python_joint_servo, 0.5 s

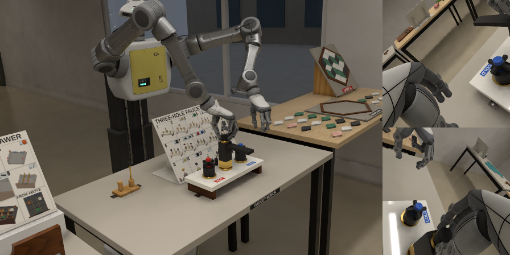R joints 123 23 -146 104 142 12 1, 661 -37 201, 0 1 -100, 67 74 0, 19, tips 15 31 133, 27 65 134, 7 67 134, -11 46 60. L joints 96 64 -127 117 25 -34 101, 640 214 172, 0 0 -100, -97 26 0, 46, tips 14 -20 134, 26 -82 136, 7 -82 135, -11 -44 71. Torso joints 807. Base. Camera 1692 -1122 717, -72 63 -30, 67 74 -6
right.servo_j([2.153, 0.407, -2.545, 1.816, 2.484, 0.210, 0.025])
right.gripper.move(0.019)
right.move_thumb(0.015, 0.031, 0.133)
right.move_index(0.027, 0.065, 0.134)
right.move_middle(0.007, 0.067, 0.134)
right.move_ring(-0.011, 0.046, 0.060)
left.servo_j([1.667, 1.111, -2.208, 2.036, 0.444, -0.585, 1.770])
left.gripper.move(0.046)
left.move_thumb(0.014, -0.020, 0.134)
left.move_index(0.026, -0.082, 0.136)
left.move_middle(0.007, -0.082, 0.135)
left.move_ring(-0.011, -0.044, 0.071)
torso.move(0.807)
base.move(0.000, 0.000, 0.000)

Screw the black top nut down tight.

right.servo_j([2.155, 0.405, -2.543, 1.810, 2.486, 0.202, 0.025])
right.gripper.move(0.021)
right.move_thumb(0.015, 0.030, 0.133)
right.move_index(0.027, 0.066, 0.135)
right.move_middle(0.006, 0.069, 0.135)
right.move_ring(-0.011, 0.046, 0.061)
left.servo_j([1.666, 1.112, -2.208, 2.037, 0.442, -0.585, 1.770])
left.gripper.move(0.047)
left.move_thumb(0.014, -0.019, 0.134)
left.move_middle(0.006, -0.082, 0.135)
